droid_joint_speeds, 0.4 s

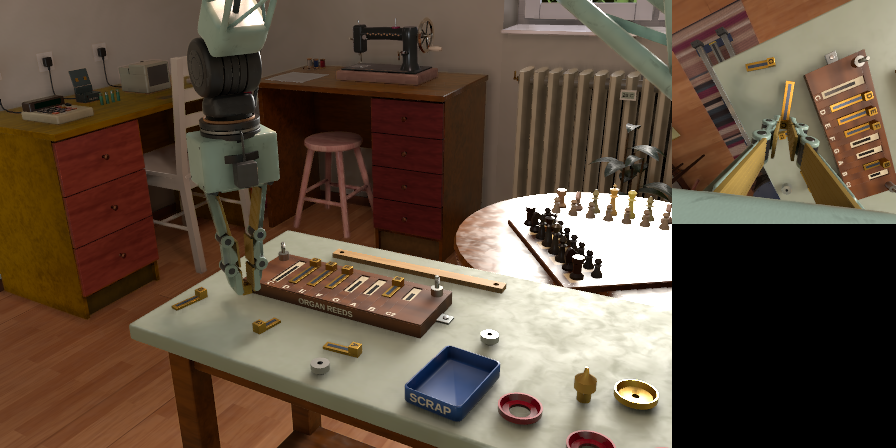R joints 26 54 88 1 38 4, 819 -373 839, 0 1 -100, -50 -86 -1, 15. Torso joints 150. Base. Camera 147 381 1326, 51 -78 -37, -85 -53 -4

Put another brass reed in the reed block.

[0.10, 0.06, -0.18, 0.01, 0.13, -1.50, 0.95, 0.000, 0.000, 0.000, 0.000]
